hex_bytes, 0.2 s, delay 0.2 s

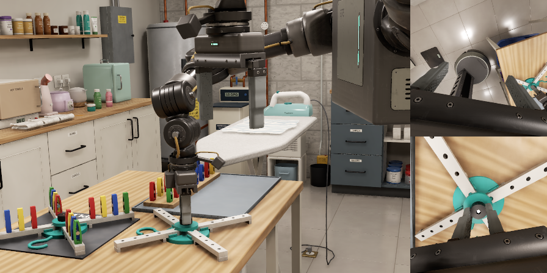R -61 420 1267, 0 100 0, 17 0 -98, 27. L 33 114 811, 0 100 0, -58 0 81, 110. Base. Camera 469, -1 17 98, 100 3 0

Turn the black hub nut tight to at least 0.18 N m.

8008007ED800800800A7F800800800800800800000800800800
